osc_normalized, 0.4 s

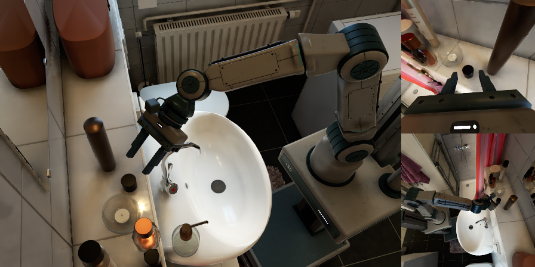R 663 -123 1290, 74 24 -62, 30 -95 0, 50. Camera 741 287 2040, -27 -47 -84, -90 44 4

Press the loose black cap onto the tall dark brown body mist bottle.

[0.083, 0.032, -0.138, 0.000, 0.000, 0.000, 0.09]
